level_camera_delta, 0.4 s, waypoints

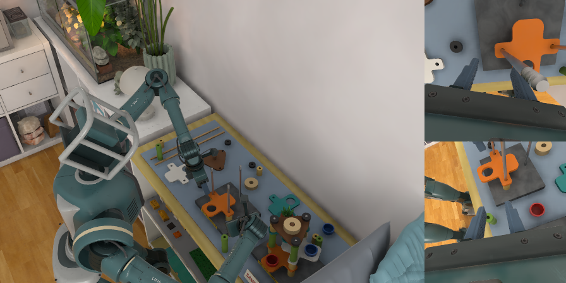R 32 1304 998, -29 70 65, 91 0 40, 34. L -75 1352 1214, 21 98 6, 29 0 -96, 58. Base. Camera 1480, -2 68 73, 100 3 0

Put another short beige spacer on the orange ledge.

R500500500500500500500 L501512556504526480488 B500500500
